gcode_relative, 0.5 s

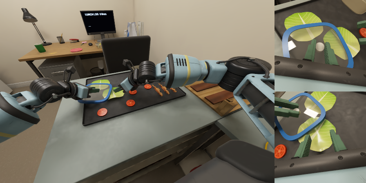R 651 -85 55, 58 50 -65, 65 -76 0, 50. L 693 44 47, 54 -60 -59, -74 -67 0, 22. Base. Head -22 41. Camera 240 -31 376, 70 -28 -66, -37 -93 0

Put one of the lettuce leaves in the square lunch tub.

T1 G91 G1 X4.0 Y7.5 Z-20.2 A-0.2 B-0.4 C0.6 S49.6
T2 G91 G1 X0.0 Y0.0 Z0.0 A0.0 B0.0 C0.0 S13.8
